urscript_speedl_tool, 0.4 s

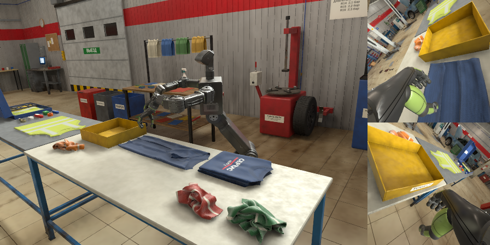R -327 582 2284, -1 100 0, -99 -1 13, 51, tips 15 14 124, 21 79 125, 4 79 125, -12 80 121, -28 82 109. L -302 571 1860, 1 100 0, 99 -1 -12, 50, tips 15 -14 125, 21 -79 125, 4 -79 125, -13 -79 122, -27 -82 110. Base. Camera 729, -2 29 96, 100 6 0

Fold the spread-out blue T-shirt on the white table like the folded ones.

speedl(in_tool([0.019, -0.003, 0.002, 0.01, 0.01, 0.01]), a=5) # right
rq_move(122) # right
set_thumb([-0.001, 0.004, 0.001]) # right
set_index([0.000, 0.000, 0.000]) # right
set_middle([0.000, 0.000, 0.000]) # right
set_ring([0.000, -0.005, 0.000]) # right
set_little([0.000, -0.005, -0.001]) # right
speedl(in_tool([0.000, -0.012, 0.003, 0.00, 0.01, 0.03]), a=5) # left
rq_move(123) # left
set_thumb([0.000, -0.002, 0.002]) # left
set_index([0.000, 0.000, 0.000]) # left
set_middle([0.000, 0.000, 0.000]) # left
set_ring([0.000, 0.004, 0.000]) # left
set_little([0.000, 0.004, 0.000]) # left
set_base([0.000, 0.000, 0.000])
